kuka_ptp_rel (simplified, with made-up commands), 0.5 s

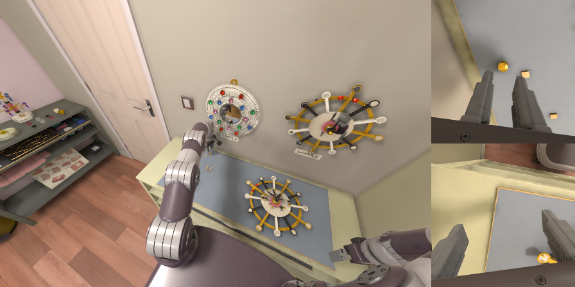R joints 41 18 29 115 1 17 -62, 293 -389 916, 0 0 -100, -34 94 0, 94. L joints 17 66 14 42 0 50 50, 623 355 873, 13 4 -99, -91 40 -11, 26. Torso joints 731. Base. Camera 17 33 1609, 64 29 -71, 41 -91 0

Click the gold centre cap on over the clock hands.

R: PTP_REL {A1 -0.04, A2 0.01, A3 -0.01, A4 -0.02, A5 -0.04, A6 0.02, A7 0.08}
L: PTP_REL {A1 -0.09, A2 2.08, A3 -0.86, A4 -1.53, A5 -0.01, A6 0.33, A7 0.10}
